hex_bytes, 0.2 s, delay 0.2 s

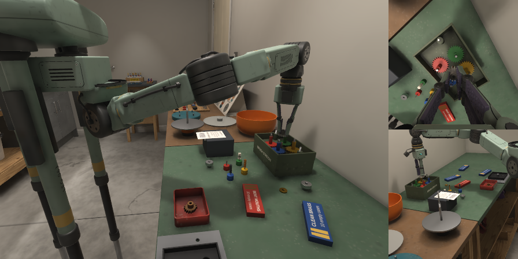R 314 242 659, 0 100 0, 86 0 -51, 13. Base. Camera 382, -1 35 94, 100 2 0

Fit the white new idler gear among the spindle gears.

7FE7F98A1800800800FF3800800800
